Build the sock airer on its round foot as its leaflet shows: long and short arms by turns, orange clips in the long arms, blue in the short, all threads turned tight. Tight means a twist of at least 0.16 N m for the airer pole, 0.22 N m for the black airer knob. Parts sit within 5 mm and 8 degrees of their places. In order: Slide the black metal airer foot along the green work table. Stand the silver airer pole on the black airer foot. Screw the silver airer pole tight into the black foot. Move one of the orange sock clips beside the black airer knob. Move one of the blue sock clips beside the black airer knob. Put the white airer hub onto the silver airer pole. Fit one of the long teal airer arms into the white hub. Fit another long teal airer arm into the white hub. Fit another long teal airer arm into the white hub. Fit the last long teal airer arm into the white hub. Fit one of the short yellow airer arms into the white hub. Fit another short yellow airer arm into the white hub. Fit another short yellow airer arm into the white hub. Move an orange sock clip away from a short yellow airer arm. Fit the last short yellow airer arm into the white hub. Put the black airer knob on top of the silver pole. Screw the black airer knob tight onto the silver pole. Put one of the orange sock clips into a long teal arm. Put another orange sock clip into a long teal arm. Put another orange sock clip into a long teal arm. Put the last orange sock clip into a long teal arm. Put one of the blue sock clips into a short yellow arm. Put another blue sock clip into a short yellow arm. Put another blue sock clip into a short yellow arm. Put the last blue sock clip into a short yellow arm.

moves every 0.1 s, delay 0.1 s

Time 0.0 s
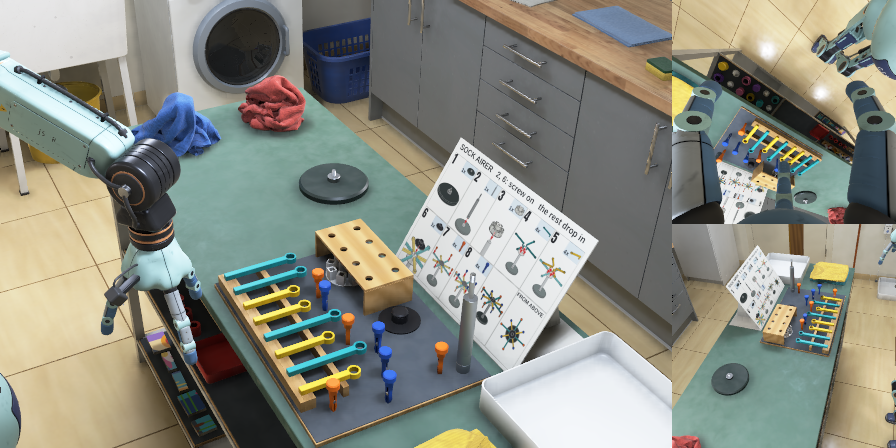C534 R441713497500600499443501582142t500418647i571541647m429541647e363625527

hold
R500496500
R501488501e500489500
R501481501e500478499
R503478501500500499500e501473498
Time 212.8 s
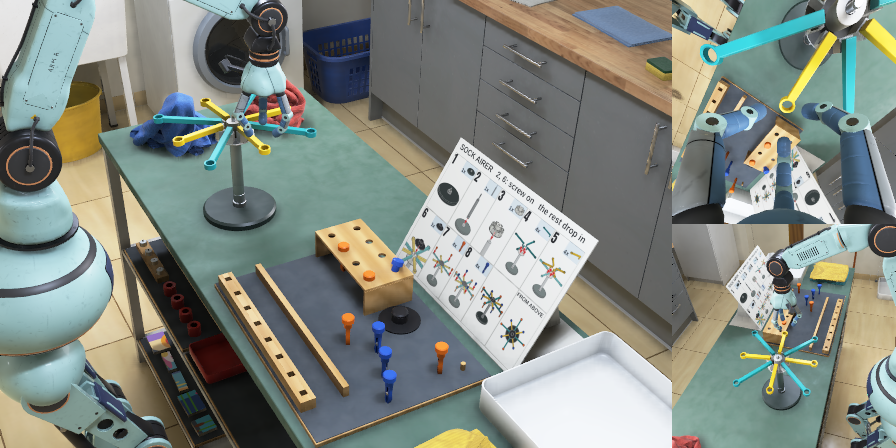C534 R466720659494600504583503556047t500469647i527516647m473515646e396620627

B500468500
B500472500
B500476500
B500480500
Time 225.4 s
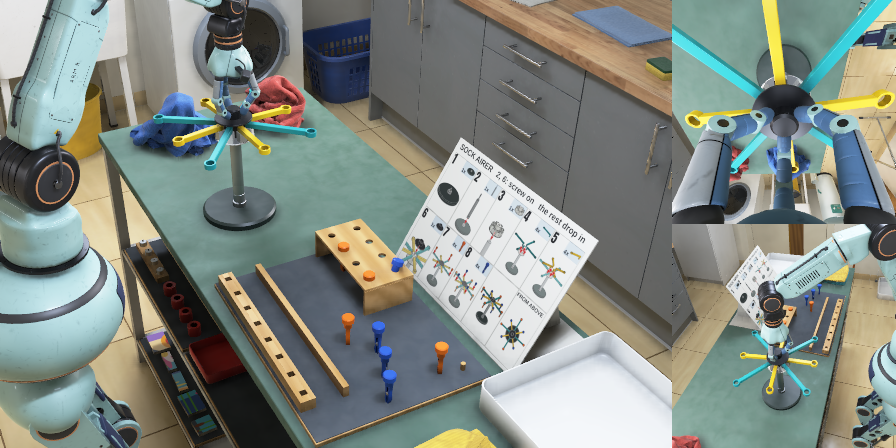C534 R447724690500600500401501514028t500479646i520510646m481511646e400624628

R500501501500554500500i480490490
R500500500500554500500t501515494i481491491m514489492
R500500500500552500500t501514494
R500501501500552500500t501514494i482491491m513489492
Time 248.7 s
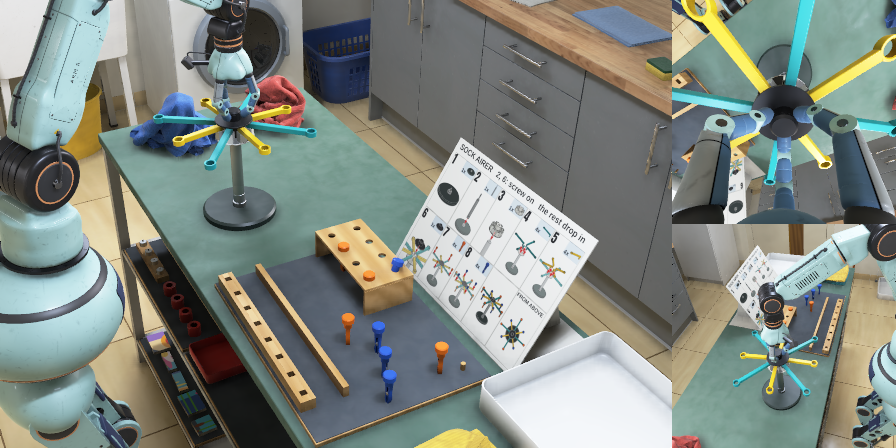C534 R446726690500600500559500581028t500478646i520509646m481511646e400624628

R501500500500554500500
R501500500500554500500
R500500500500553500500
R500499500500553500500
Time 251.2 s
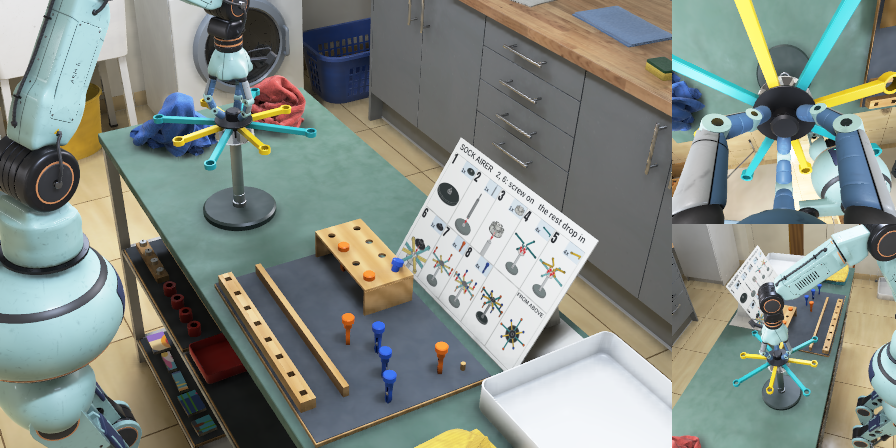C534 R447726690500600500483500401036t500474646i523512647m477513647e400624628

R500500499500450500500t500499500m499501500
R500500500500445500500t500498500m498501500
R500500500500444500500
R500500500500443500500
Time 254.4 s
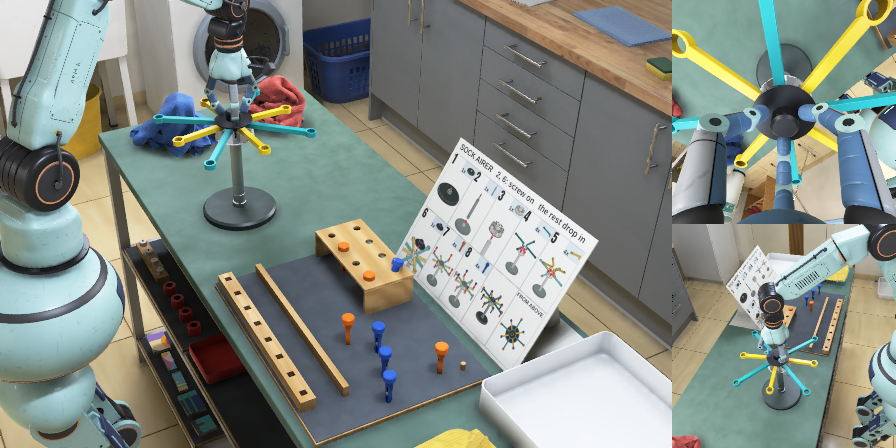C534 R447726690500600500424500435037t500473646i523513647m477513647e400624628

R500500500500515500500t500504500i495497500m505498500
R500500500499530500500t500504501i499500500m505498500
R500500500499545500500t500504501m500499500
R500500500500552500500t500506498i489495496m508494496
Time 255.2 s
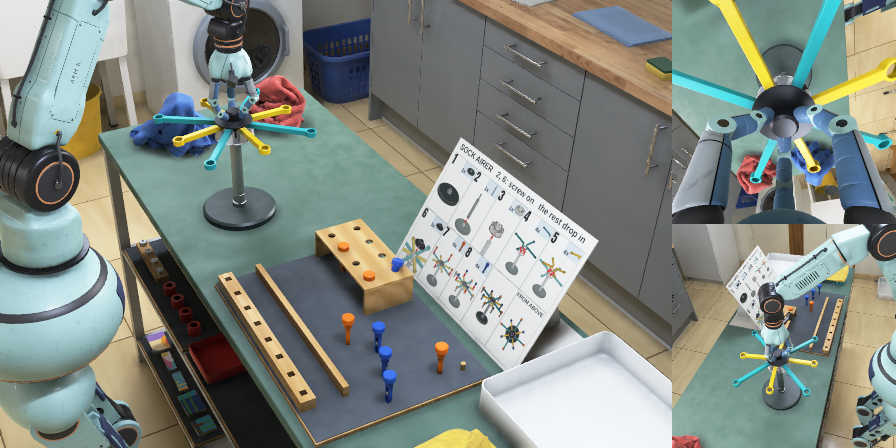C534 R447726690500600500411500545027t500479646i519510646m482511646e400624628

R500499501500554500500
R500499501500555500500i462480469m536478471
R500499501500554500500t500529482
R500499501500554500500
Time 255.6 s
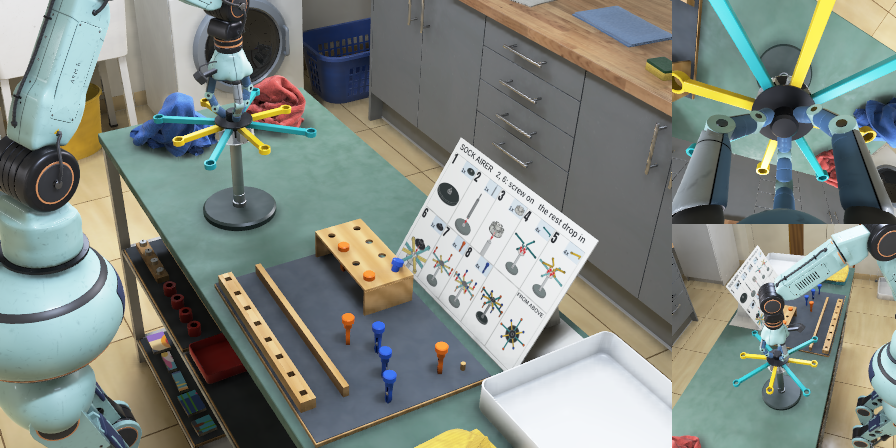C534 R447726690500600500471500596026t500479645i519509646m482511646e400624628

R500499501500554500500
R500499501500553500500
R501498501500553500500
R501498501500554500500
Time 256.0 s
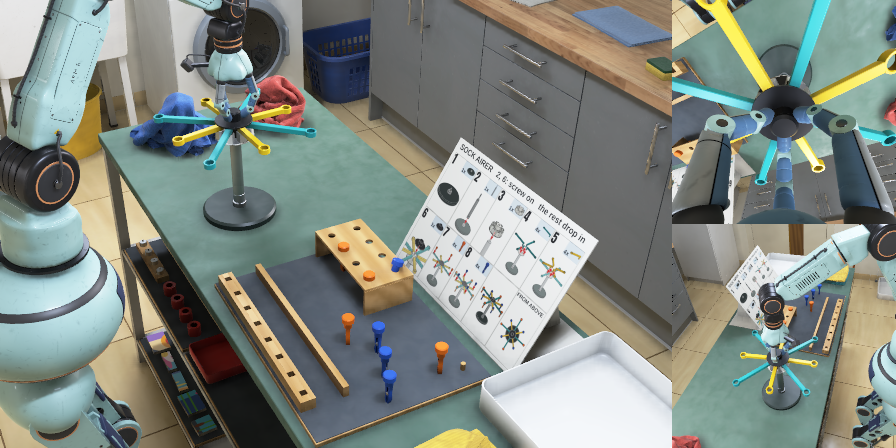C534 R446726690500600500550500587026t500479645i519509646m482511646e400624628

R500499501500554500500
R500498501500554500500i461482470
R501498501500552500500
R500500500500478500500i459487470m531473472
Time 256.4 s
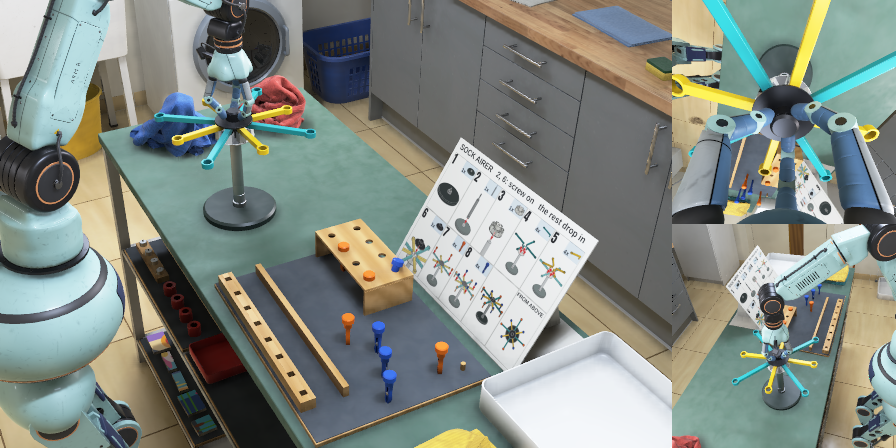C534 R446726690500600499597500523026t500480645i521504646m486516645e400624628

Ri457492471m528469473
Rm529469472
R501500499
Ri463486472m535473470
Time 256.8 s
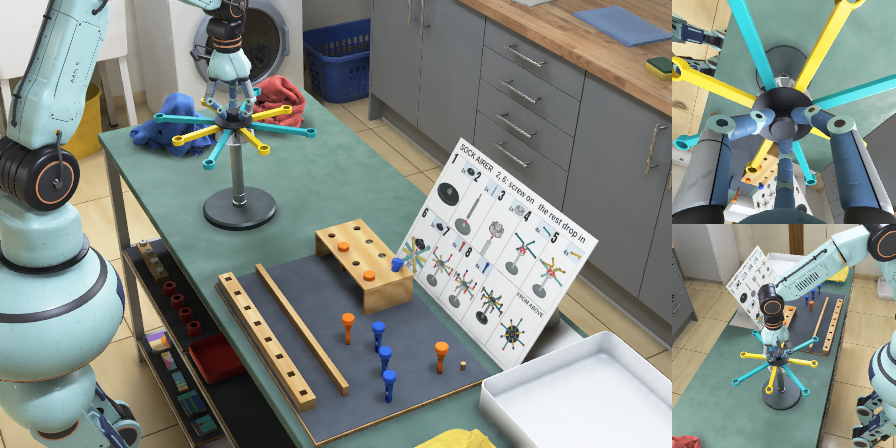C534 R446726691501600499587500549026t500480645i517508646m481513646e400624628

R501500498500504500500
R501500499500510500500
R501500499500514500500
R501500499500516500500i462488472m534471470
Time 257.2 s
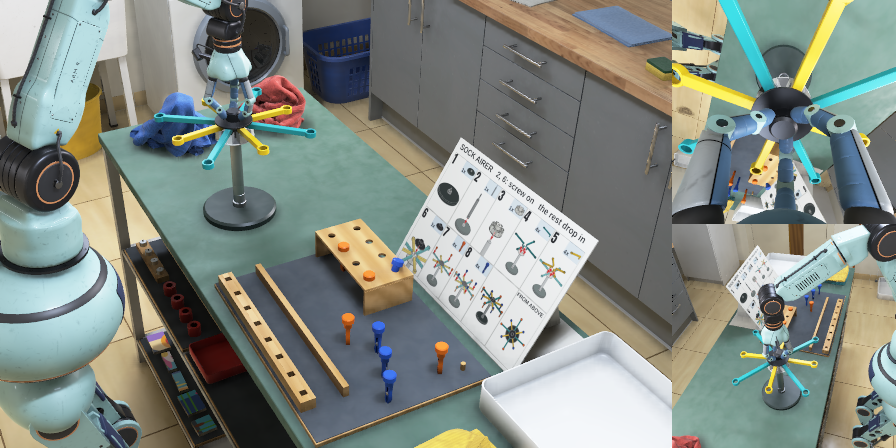C534 R446726691501600499591499541026t500480645i518507646m482514646e400624628

R500500500500517500500
R500500501500517501500i460491472m532468469
R500500501500513501500
Ri460492472m531467470
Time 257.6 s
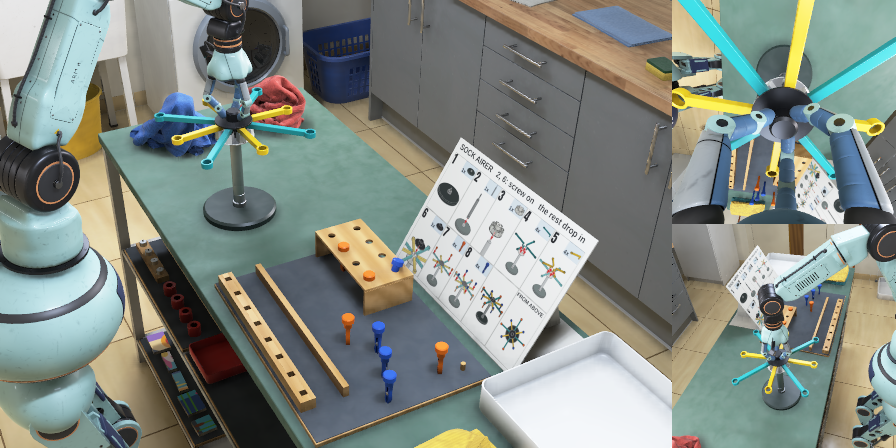C534 R446726691500600499598500519026t500480645i518506645m483516646e400624629

hold
Ri459493473m531466470
hold
R500500500500502500500t500515493i476496489m519480488
Rt500501500i500499500m501500500
Rt500498500i502501500m498501500
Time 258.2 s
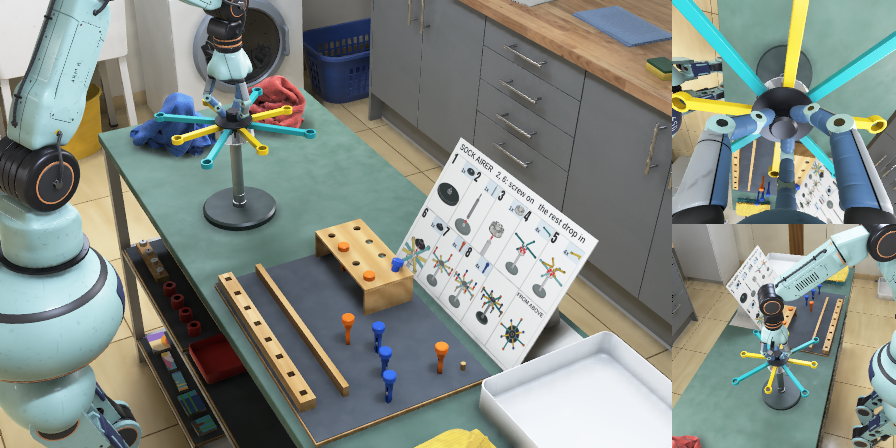C534 R446726691501600499599500517026t500480645i519506646m483516646e400624629

Rt500496500i503502500m496501500
R500495500t500496500i502503500m496501500
R501484499500499500500t500497500i502502500
R507478492500500500500t500499500i502502500
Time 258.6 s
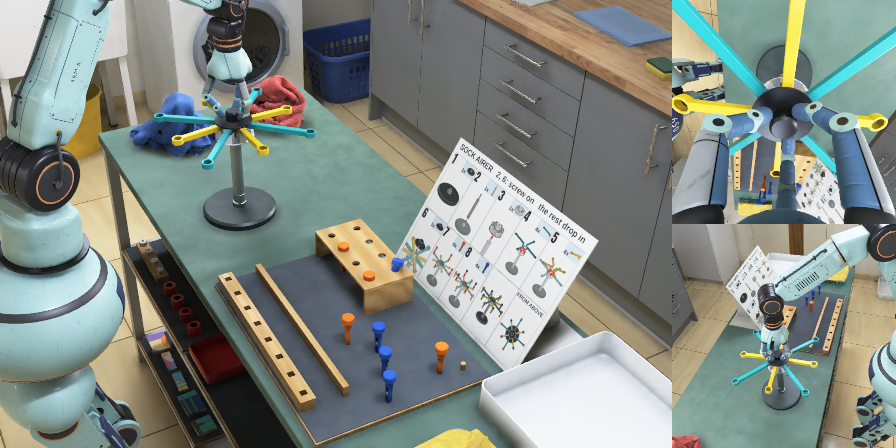C534 R446725691500600499599500515034t500476645i522507646m479518646e400624628

R518479480500504500500t500499500i503504500m498498500
R530486469500508500500t500498501i502505500m498497500
R537496462500510500500t500497501i501505500m498497500
R540504458500510500500m498498500
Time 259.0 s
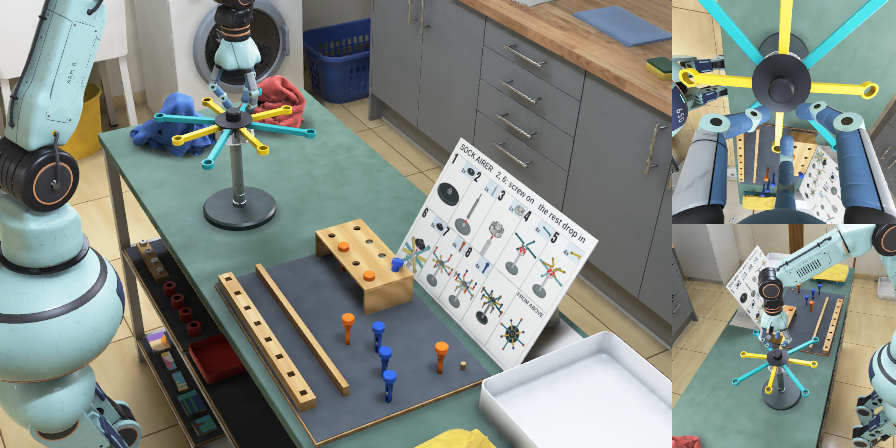C534 R454717683501600499599500510038t500474646i524511646m477517647e400622623

R539509458500510500500
R539513459500511500500
R539517459500511499500
R537522461499511499500
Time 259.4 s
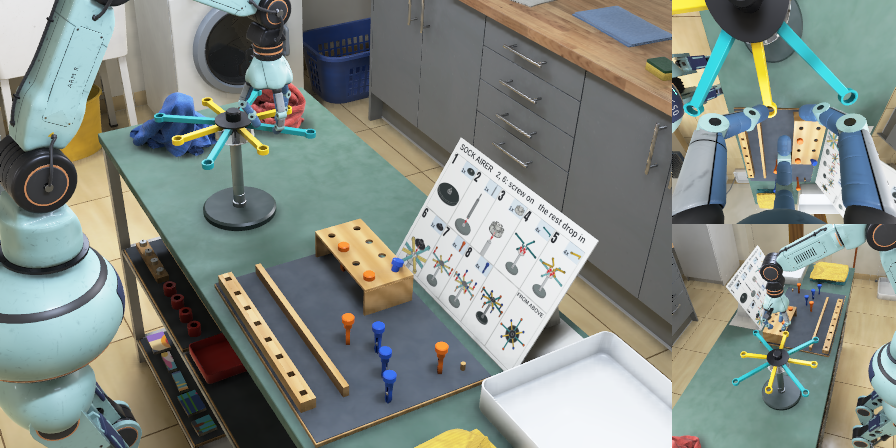C534 R471721664500600500600500494041t500472646i525514646m475515647e407623618

R536526462499511500500
R535531463500510500500
R533534465500510499500
R532535466499510499500
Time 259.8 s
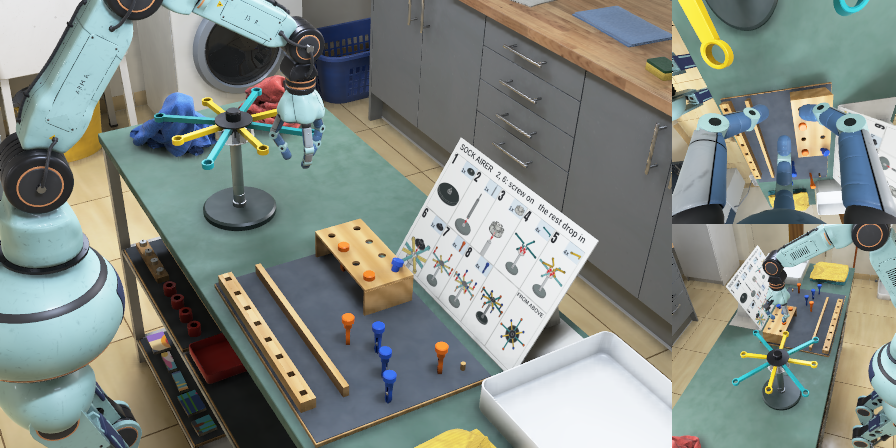C534 R487732647499600500598501478041t500472646i525514646m475515647e418628615

R532536466499511499500
R531537467500511499500
R529536469500510499500
R523533475500508499500
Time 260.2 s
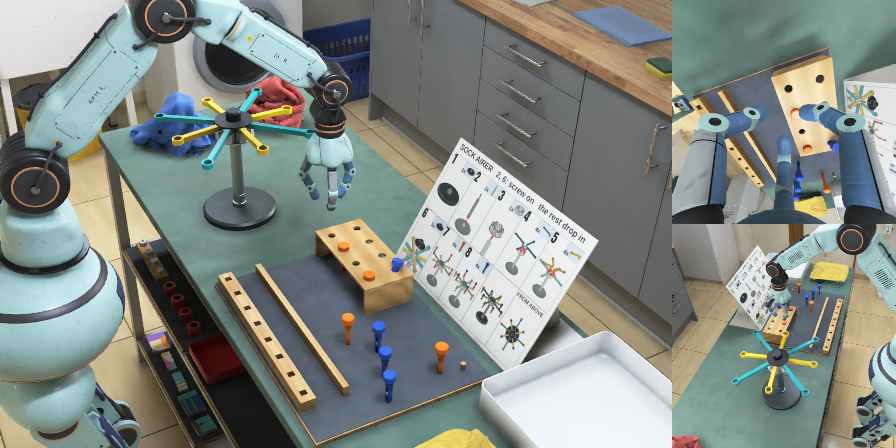C534 R501748633499600500593501462041t500472646i525514646m475515647e431638612

R514528486500504499500
R506520494
hold
R500502500
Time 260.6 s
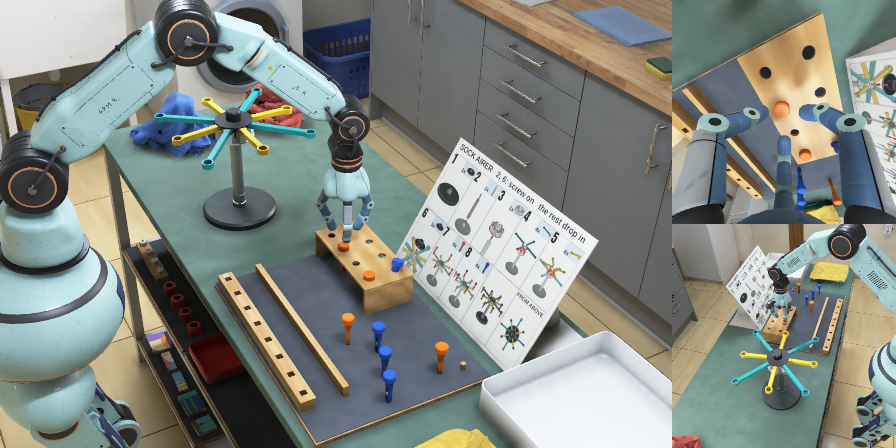C534 R508760625499600500590501456041t500472646i525514646m475515647e439646610

hold
hold
hold
R498506499500501500500
R496513498t500504499i496498499m505497499
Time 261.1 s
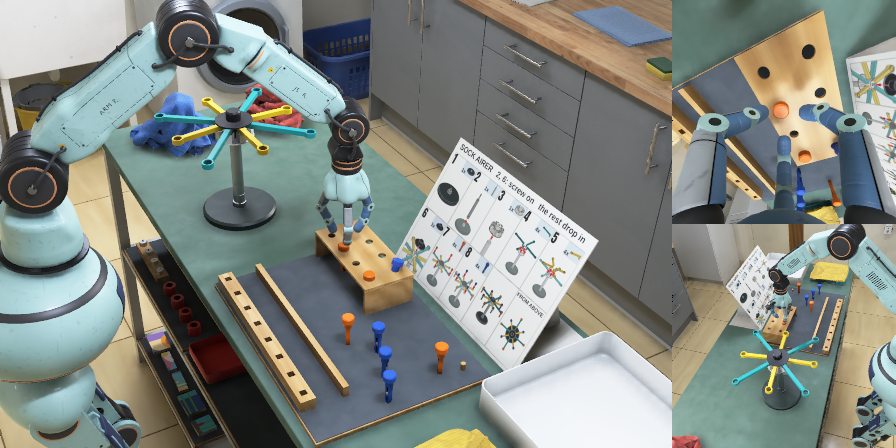C534 R508760625500600500590500456041t500472646i525514646m475515647e440646610

R497516499t500502500i498499500m502498500
R499515500t500504499i496498499m505497498
R500512500t500499500i501501500m499500500
R500507500t500503499i496498499m505497499
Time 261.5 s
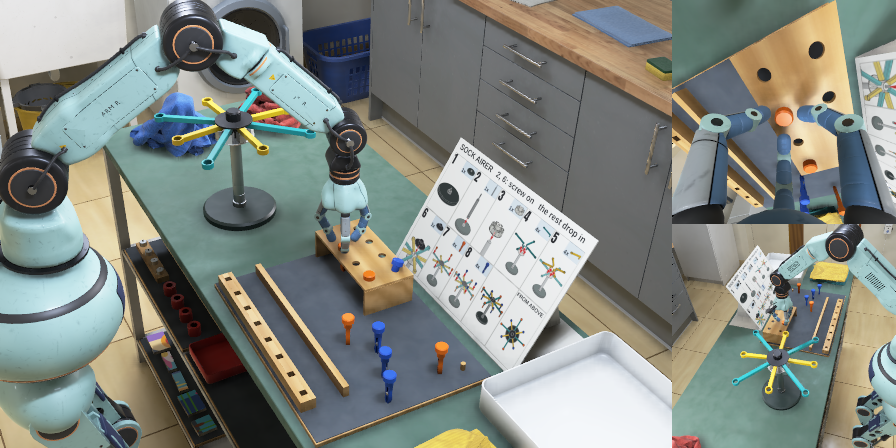C534 R507766625500600500589500455035t500474646i522513646m478513646e441648610

Rt500499501i501501501m499501501
R500500500t500503499i496498499m504498499
Rt500499501i502501501m497502501
hold
Rt500503501i498499501m502499501
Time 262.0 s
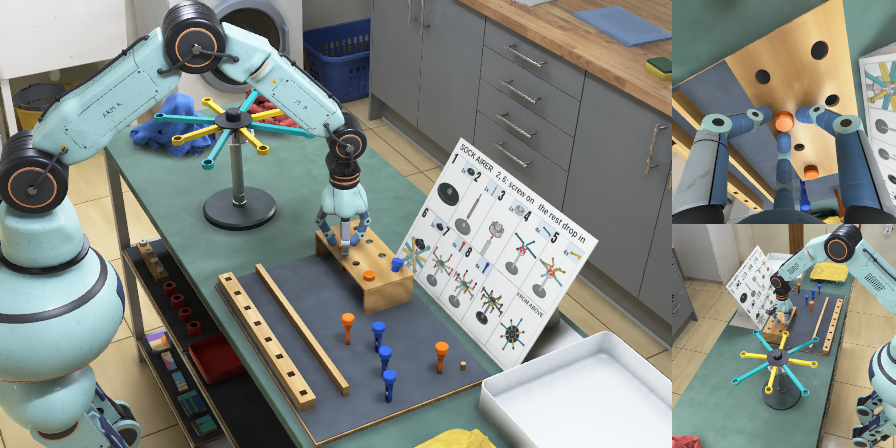C534 R507768625500600500589500455032t500475646i521512646m480512646e442649610

R500500500500501500500
Rt500505500i496498500
R500501500t500505500i496497500m505497500
Rt500505500i496497500
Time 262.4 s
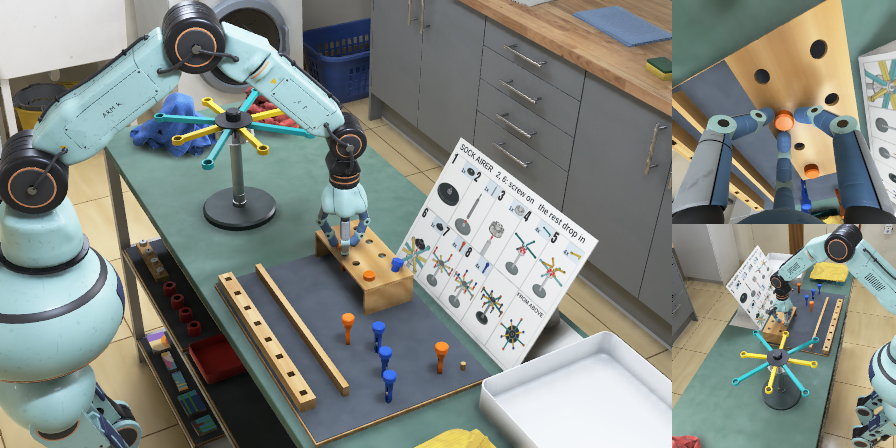C534 R507768624500600500589500454027t500479647i518511646m481511647e442649610

Rt500505500i496498500m505497500
Rt500500499i500500499m505497500
Rt500499499i500500499m505497499
Rm506497499
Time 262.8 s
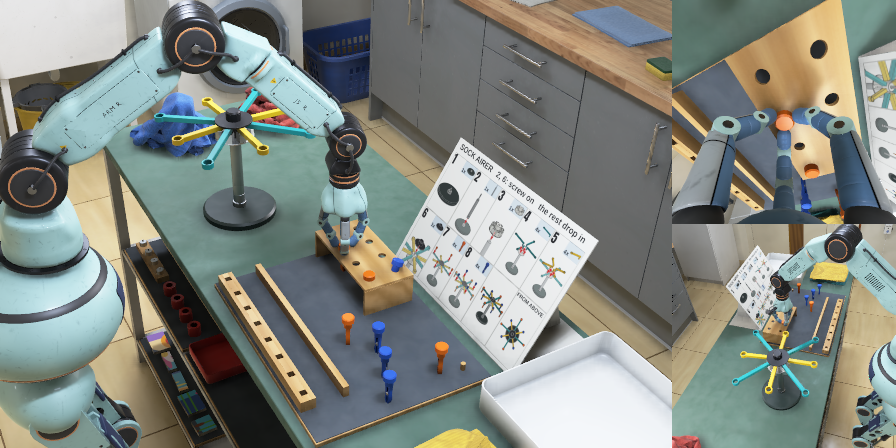C534 R507768624500600500589500454022t500481647i517510647m484509647e442649610

Rm506496499
Rt500503499i496498499m505497498
R500500501500500500500t500508497i491495496m510494494
R500491501t500511495i486492493m514492491
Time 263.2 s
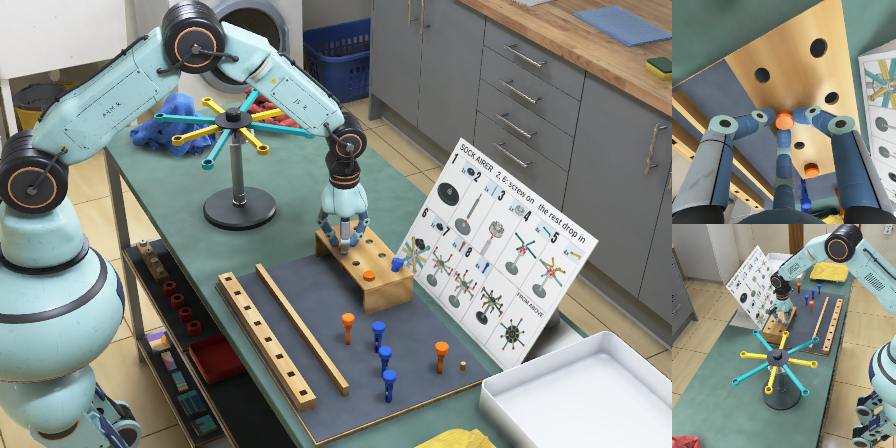C534 R507768624500600500589500454021t500481646i517510646m486508647e442649610

R500478501t500509496i489494494m512493493
R499466502t500507497i491495495m509495495
R497460506500499500500i491495496
R492459517500496500500
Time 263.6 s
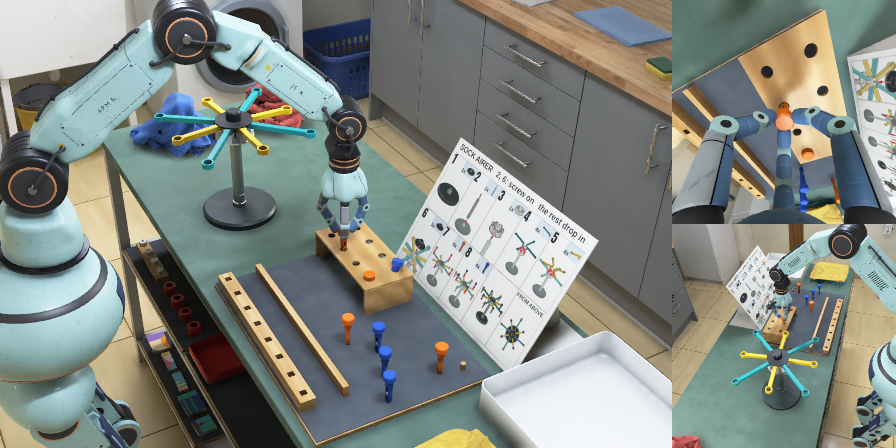C534 R507757625500600500589500454019t500482646i516509646m487508646e438645610

R486460528500492500500t500508497i490494495m510494495
R483460536500490501500i489494494
R481461540500490501500t500510496i487493494m512493494
R481461541500490501500i487493493m513493493
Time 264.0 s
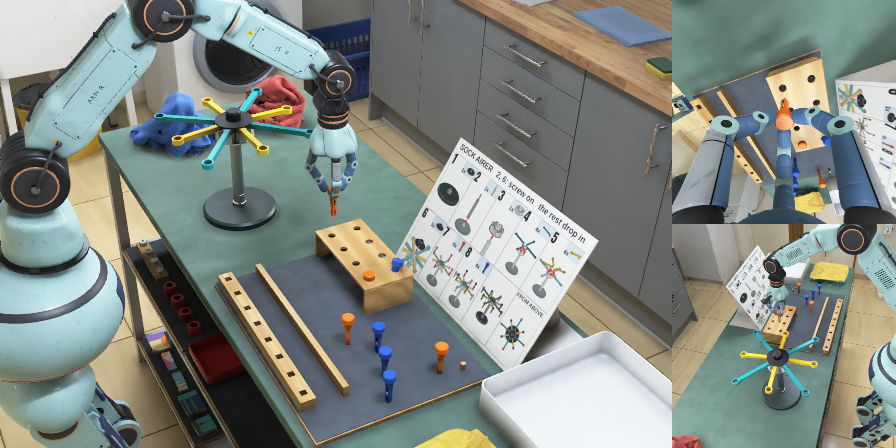C534 R500739638500600500594500465019t500482646i516509646m487508646e429636613

R481462540500490501500
R481463540500490500500
R481463542501490500500
R479468544501490501500
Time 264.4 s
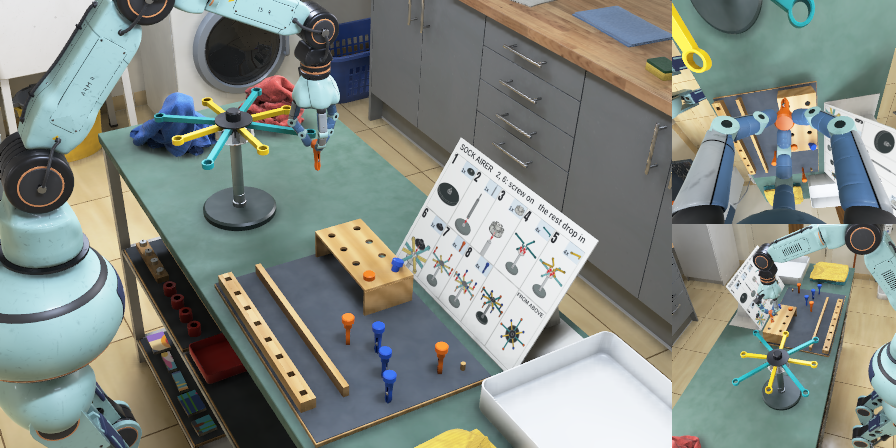C534 R492722656501600499598499480018t500482646i516509646m487508646e420631618

R478473547500490501500
R477482550500490501500
R476490553500490500500
R475495553501490500500
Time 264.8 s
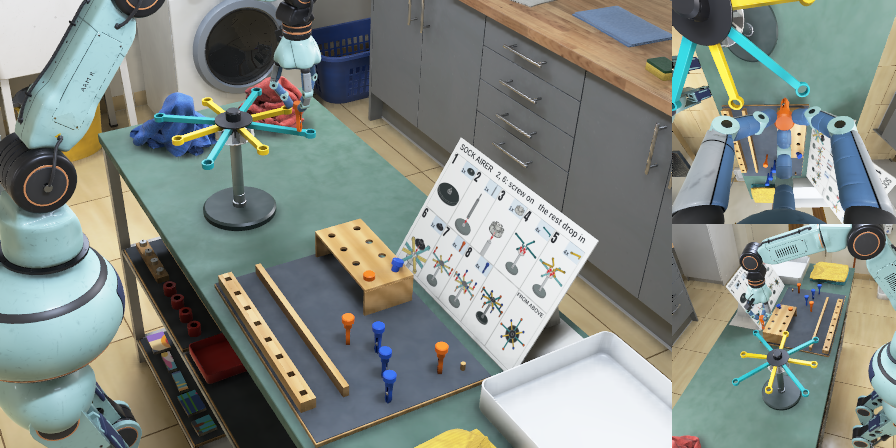C534 R482712677500600499600500495018t500482646i516509646m487508646e415630625

R475497553501490501500
R475498553500490501500
R475498554500490500500
R475498554501490500500
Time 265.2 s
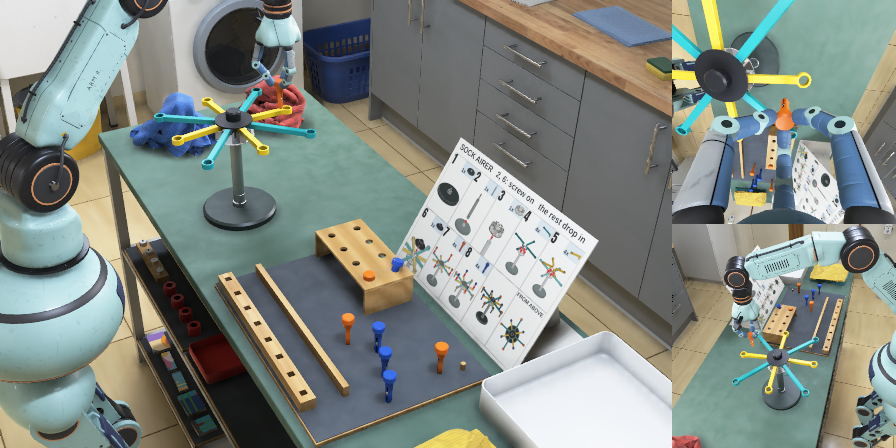C534 R471710701500600499599500511018t500482646i516509646m487508646e413635636

R475498553501490500500
R475498552501490500500
R477500549501491500500
R483505536501493500500
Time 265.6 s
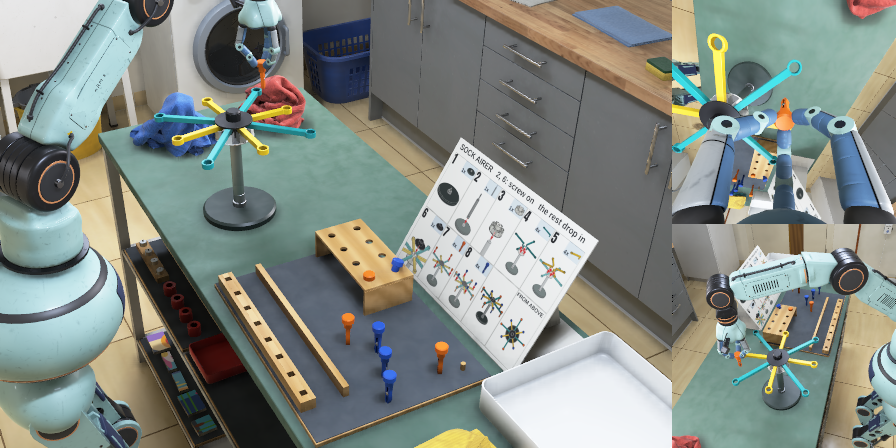C534 R460709724500600500597500525018t500482646i516509646m487508646e412645650

R490510522500496501500
R496507510500498501500
hold
hold
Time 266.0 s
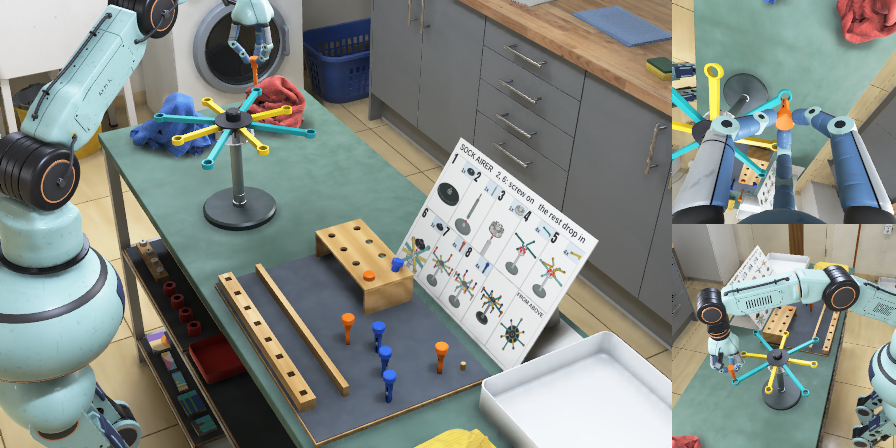C534 R456712733500600499595500531018t500482646i516509646m487508646e411654659

R500500499
Rt500510495m512493494
R500500500
hold
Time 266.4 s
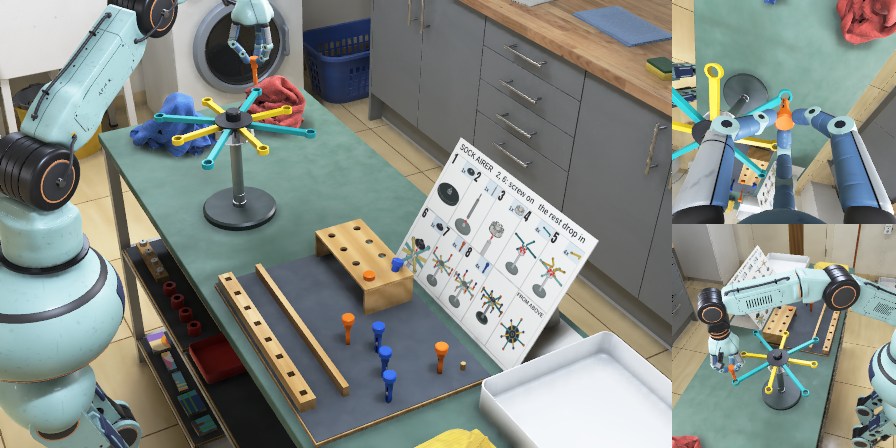C534 R456712733500600500595500531018t500482646i516509646m487508646e411654658

hold
R500501501
R501503501499500500500
R501504501498500501500
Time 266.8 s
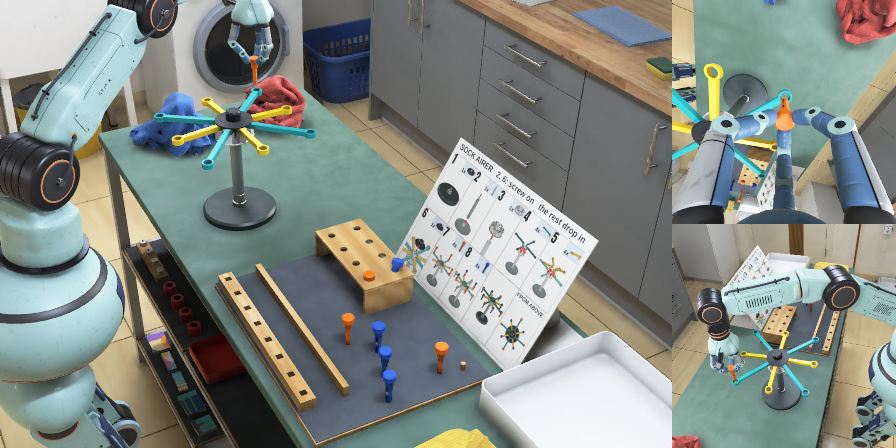C534 R456712733500600500595500531018t500483646i516510646m487508647e411654659

R500505501498500501500
R500507501
R500510500
R500513500
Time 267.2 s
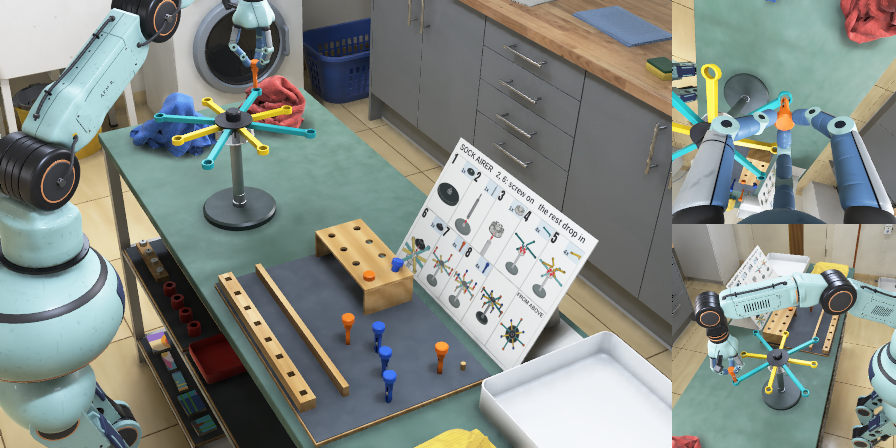C534 R456715733499600497595502531018t500483646i516510646m487508647e412657660

R500516500
R501517500
R501517500
R500515500
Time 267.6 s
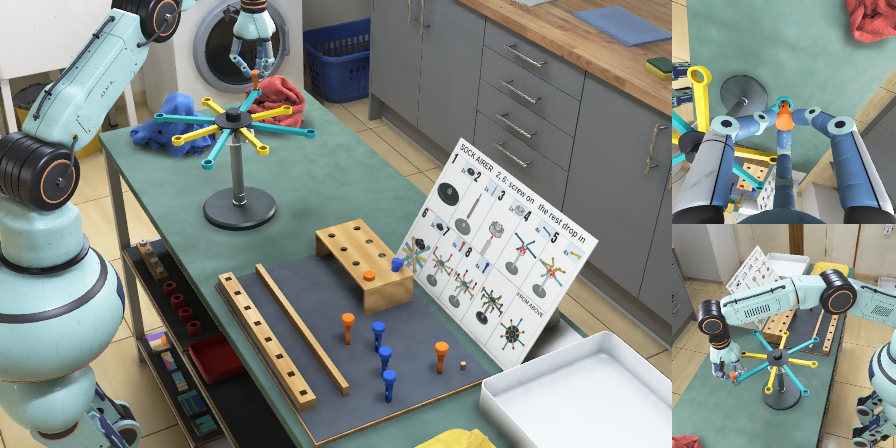C534 R456722733499600497595502531018t500483646i516510646m487508647e412657660

R500513500
R500511500
R500510500
R500506500
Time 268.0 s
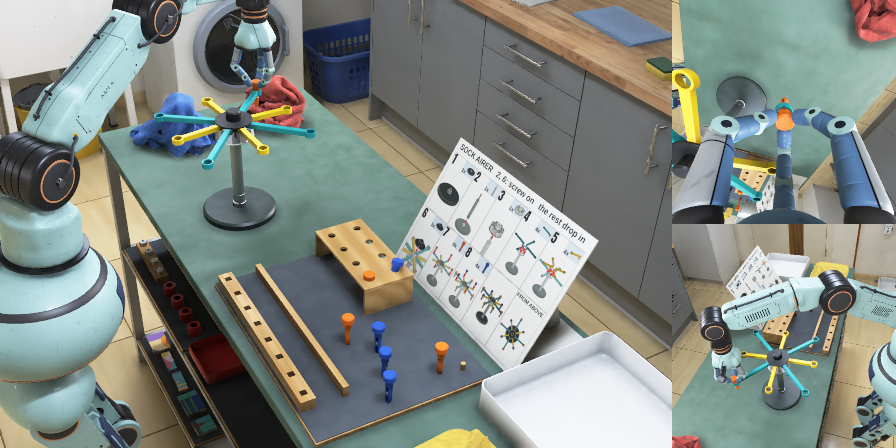C534 R456728733499600497595502531018t500482646i516510646m487508647e412658660

hold
Rt500510495i488491493m513494493
hold
Rt500508496i491493495m510496495
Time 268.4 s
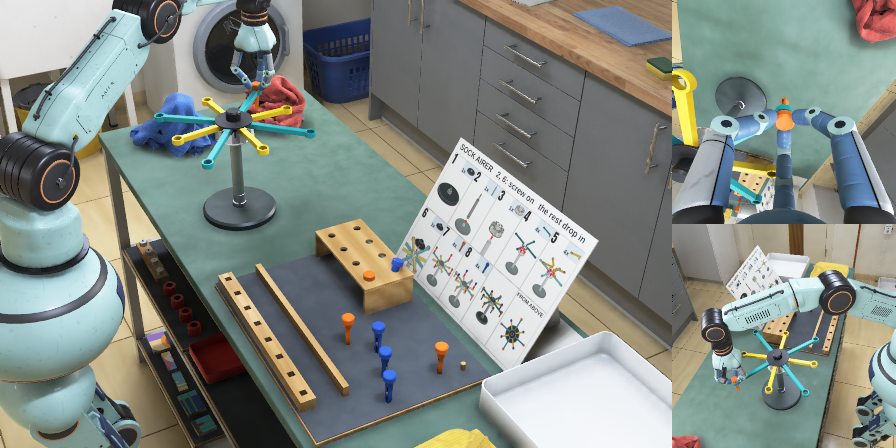C534 R456729733499600497595502531018t500482646i516509646m487508646e412658660

R500500501500501500500t500503499i497498499m503498499
Rt500499500i500501500m499500500
Rt500497500i502502500m497501500
R500498500500499500500t500495500i504503500m496502500
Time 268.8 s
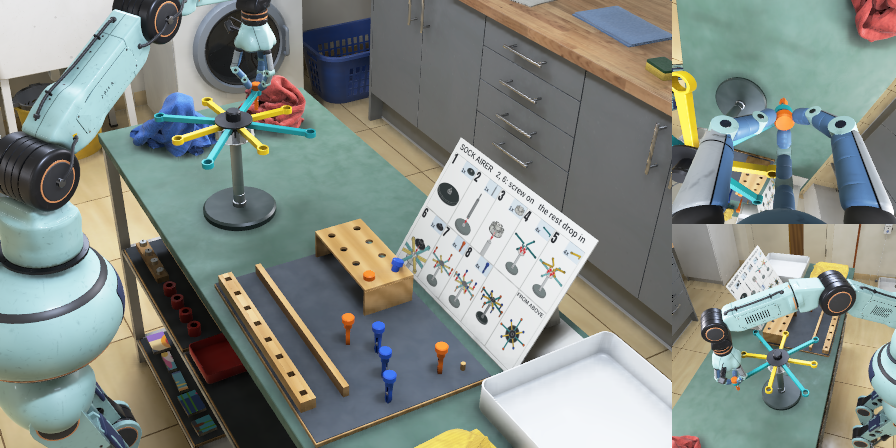C534 R456729733499600497595502530021t500481646i517510646m486508647e412658661

R501489498t500493500i507504500m491505500
R503480494500500500500t500495500i504502500
R510480479500506500500m495503500
R517485464500512500500
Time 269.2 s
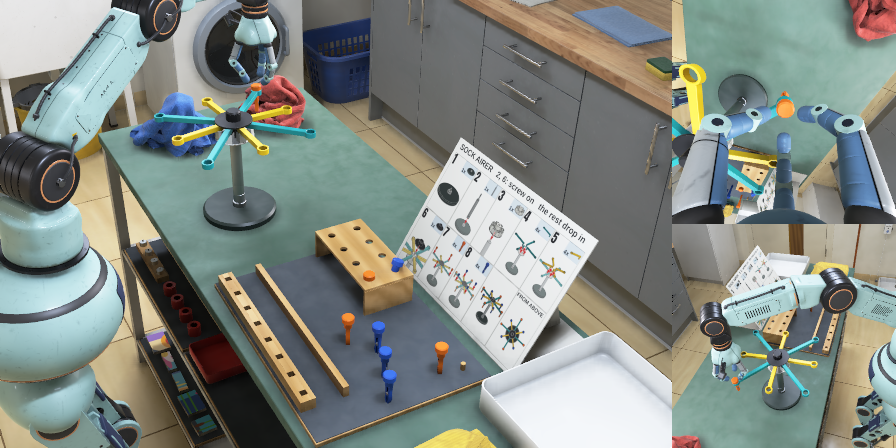C534 R457723731499600498596502530035t500474646i522513646m478512647e412656659

R522491454500514499500t500500501
R525496448500516499500
R525500447500516500500i500500501
R525501448500516500500
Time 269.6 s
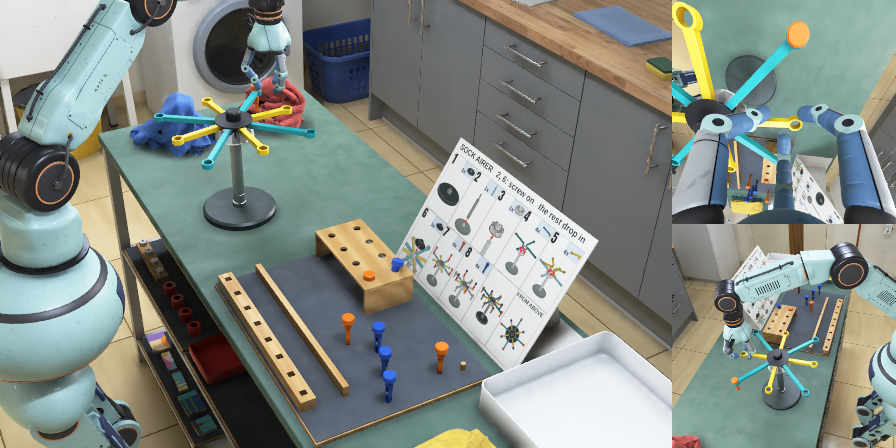C534 R467720710499600499600501507036t500474647i522513646m477513647e414643646

R525502448499516500500
R525504448499516499500
R525505448500516499500
R525505448500516500500
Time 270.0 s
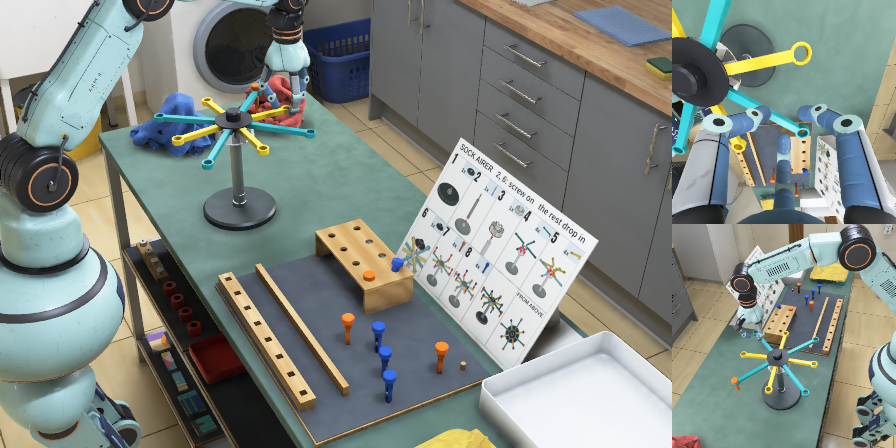C534 R478721687499600499599500483036t500474647i522513647m477513647e416635634

R526506448499516500500
R526509448499516499500
R525513449499517499500
R524516450500517500500
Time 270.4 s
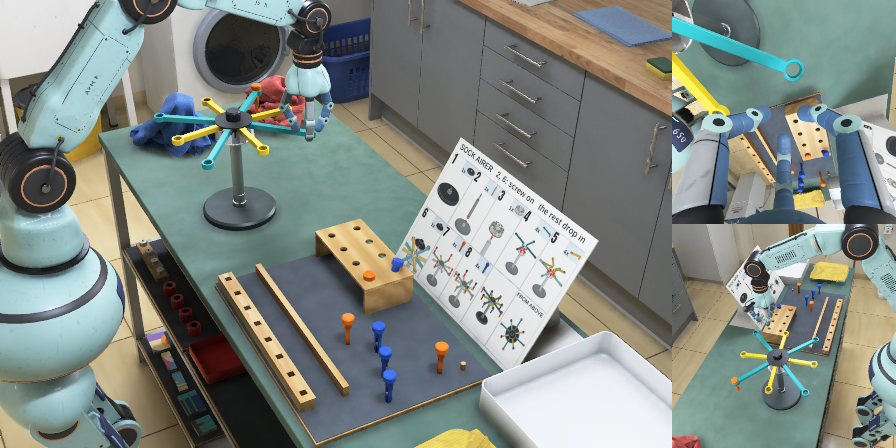C534 R490725664499600499591500459036t500474647i522513647m477513647e419633624

R523520451500516500500
R523523451499516499500
R524524452499516499500
R523524453500516499500
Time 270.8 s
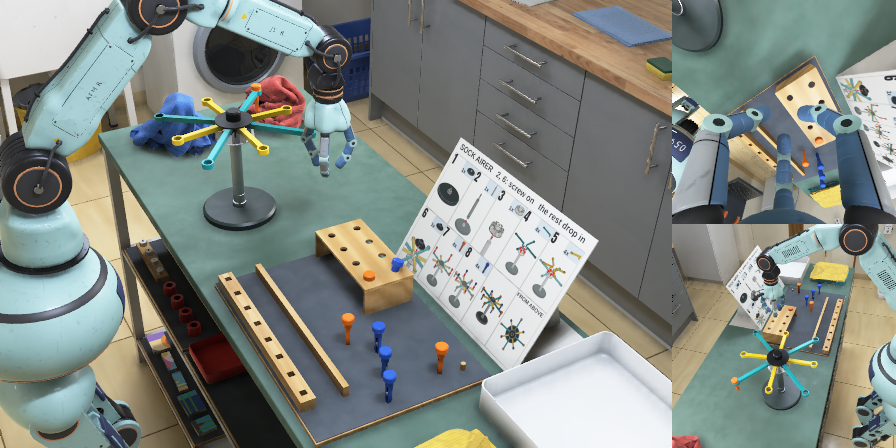C534 R500734642499600499578500438036t500474647i522513647m477513647e426634616

R523524452500516499500
R523524452500516499500
R523525452499516500500
R523524453499516500500
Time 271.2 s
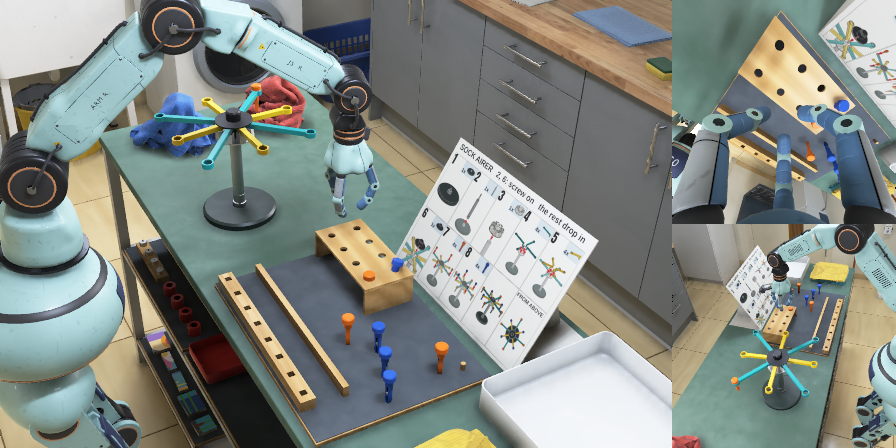C534 R510745621499600500560500420036t500474647i522513647m477513647e434640608

R522524455500515499500
R520525458500514499500
R514525470500510499500
R508523484500505499500
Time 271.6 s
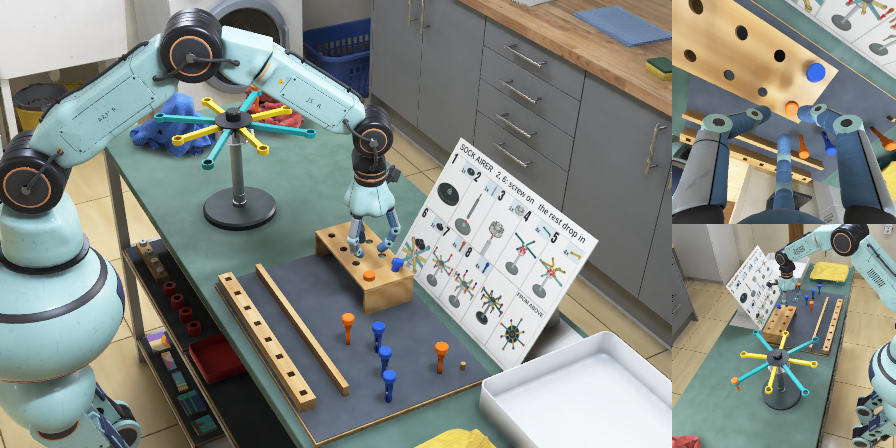C534 R519756602499600500542501409036t500474647i522513647m477513647e443648600

R502513495
R500504499
hold
hold
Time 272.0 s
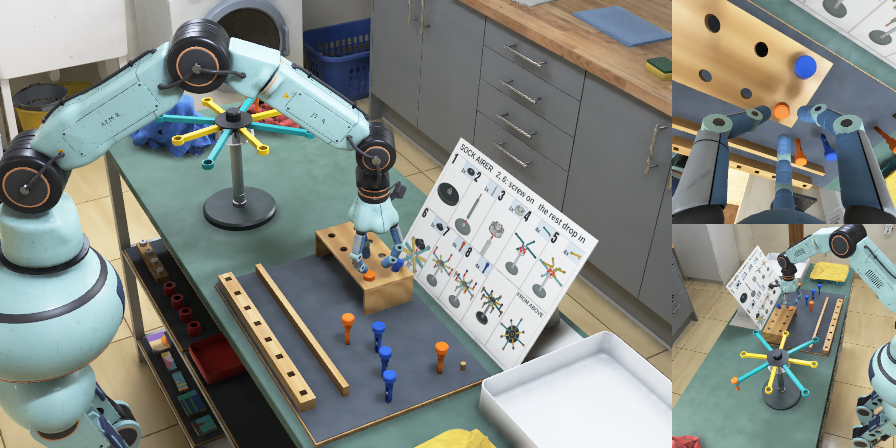C534 R520760600500600500539500408036t500474647i522513647m477513647e446652598

hold
R498506500
R496513499499501500500
R496517499
R499515500
